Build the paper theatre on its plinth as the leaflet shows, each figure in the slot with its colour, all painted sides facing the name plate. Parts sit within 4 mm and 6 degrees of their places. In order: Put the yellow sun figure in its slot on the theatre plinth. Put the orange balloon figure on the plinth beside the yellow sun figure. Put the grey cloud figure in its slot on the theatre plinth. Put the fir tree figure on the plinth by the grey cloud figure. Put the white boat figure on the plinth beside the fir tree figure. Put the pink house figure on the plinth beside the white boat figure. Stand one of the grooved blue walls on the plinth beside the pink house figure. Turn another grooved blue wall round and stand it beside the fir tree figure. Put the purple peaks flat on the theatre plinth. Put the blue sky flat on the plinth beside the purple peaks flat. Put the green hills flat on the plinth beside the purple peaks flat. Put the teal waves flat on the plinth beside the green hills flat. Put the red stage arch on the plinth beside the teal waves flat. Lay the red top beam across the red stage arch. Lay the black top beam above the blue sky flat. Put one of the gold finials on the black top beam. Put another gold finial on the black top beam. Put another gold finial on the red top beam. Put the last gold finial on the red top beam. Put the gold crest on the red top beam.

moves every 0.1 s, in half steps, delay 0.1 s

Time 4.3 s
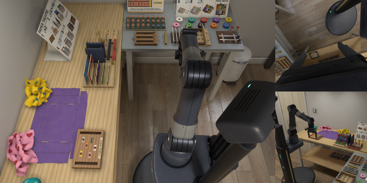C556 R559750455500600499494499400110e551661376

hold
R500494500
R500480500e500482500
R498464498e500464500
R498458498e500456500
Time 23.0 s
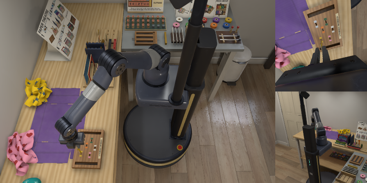C556 R423789361500600500600500498011e475689414

R502462558500500500515
R502472592
R504476616
R506482628
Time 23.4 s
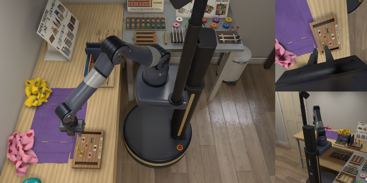C556 R424781376500600500600500498026e478678422

R506486632
R506488630
R506490632
R506492634
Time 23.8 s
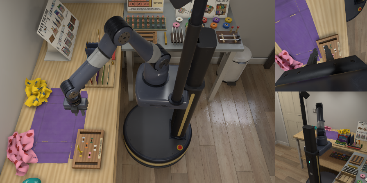C556 R425778405500600500600500498026e481667438

R506494632
R504496632
R504496632
R506496632
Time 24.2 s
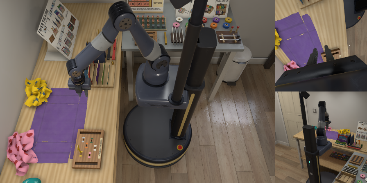C556 R426777434500600499600500498026e485661452

R504496634
R504498634502498500500
R504500632
R504500632
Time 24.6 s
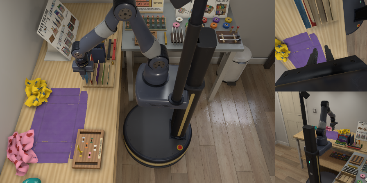C556 R428776463500600499600500499026e487658464

R504502634
R504502634
R504502632
R504504634
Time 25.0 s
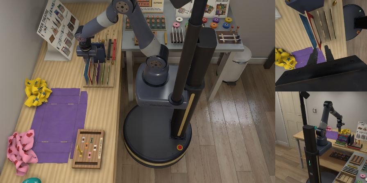C556 R429777491500600499600500499026e487658476

R504506634
R502508635
R502508635
R504512634
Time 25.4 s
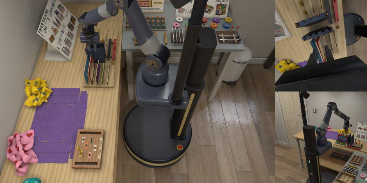C556 R430778520500600499600500499026e485662489

R504514632
R504516632
R504520630
R503528618
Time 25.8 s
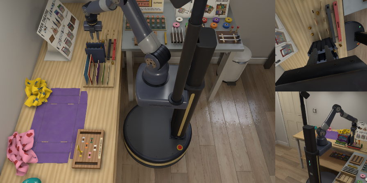C556 R431782549500600499600500499026e482669504

R502532596
R503534562
R501532530502498500500
R499526510
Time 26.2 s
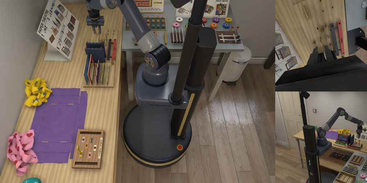C556 R432789567500600499600499499026e479680517

R498514502
R500506498
hold
hold
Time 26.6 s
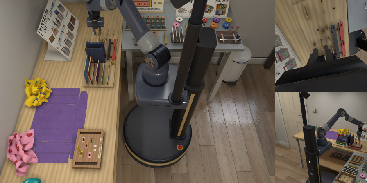C556 R431792568501600499600499500026e478682519

hold
hold
hold
R502498496
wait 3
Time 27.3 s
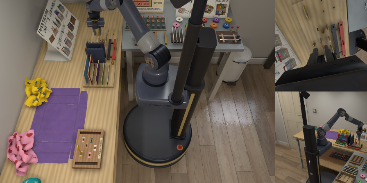C556 R431792567501600499600499500026e478682519

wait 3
R504514500
R504528500
R502534500
R500534498
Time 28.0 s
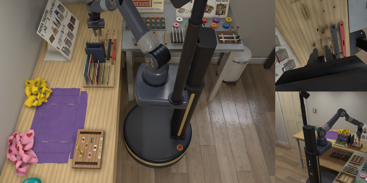C556 R432795567501600499600499500026e477684520

R498524498
R498514498
R500506500
hold
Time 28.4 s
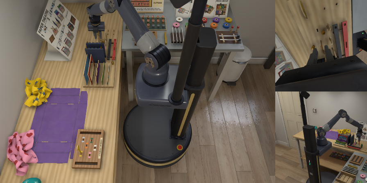C556 R431801567501600499600499500026e476687521

hold
R502498500500502500474
hold
hold
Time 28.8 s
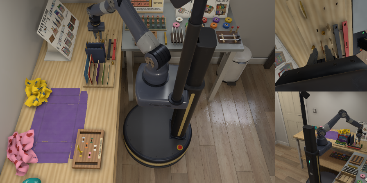C556 R431801567501600499600499499026e476687521

hold
hold
hold
hold
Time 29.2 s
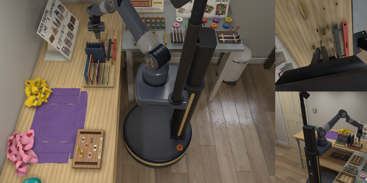C556 R431801567501600499600499499004e476687521

hold
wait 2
R502484498
R502466498
R502446500
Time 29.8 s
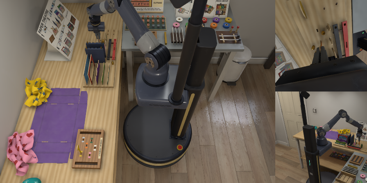C556 R431800567501600499600499499003e476686521

R502430500
R502406498
R501386494
R501382472
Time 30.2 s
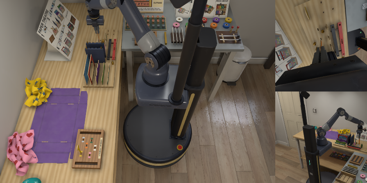C556 R431785567500600500600500499003e480679517

R502396445
R501420415
R501444393
R501464379
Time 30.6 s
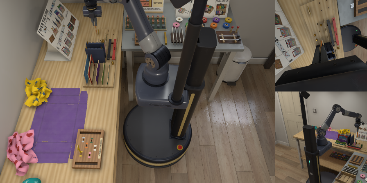C556 R431762556500600500600500499003e487667505

R501478377
R501488373
R500494371
R501500373
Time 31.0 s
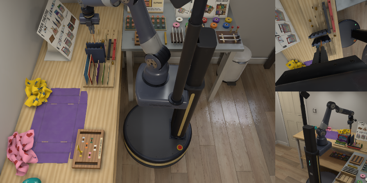C556 R431757529501600500600499499003e494658489

R501506375
R499510373
R499512373498500502500
R501514373
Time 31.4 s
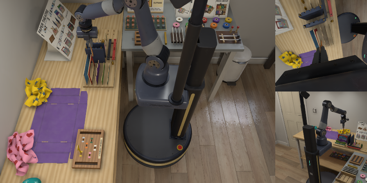C556 R431757501501600500600499499003e498654478

R501516373
R498518371
R499520375
R501522375
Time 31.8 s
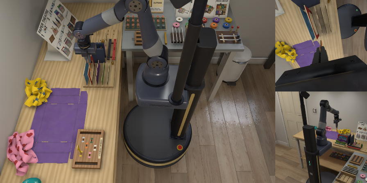C556 R431761474500600501600500499003e500653469

R499524373
R499526375
R499528377
R499530375
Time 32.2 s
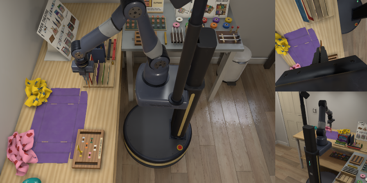C556 R431766446500600501600500499003e495655461

R499530375498502500500
R499532375
R499534375
R499534377
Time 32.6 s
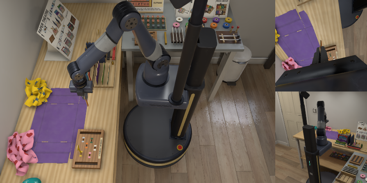C556 R430772419500600501600500498003e489660448

R499538377
R499540381
R500542385
R499544396
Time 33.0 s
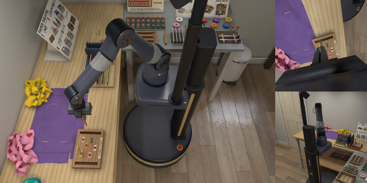C556 R430781392500600501600500498003e482669432

R499544416
R498538448
R499532474
R499522490
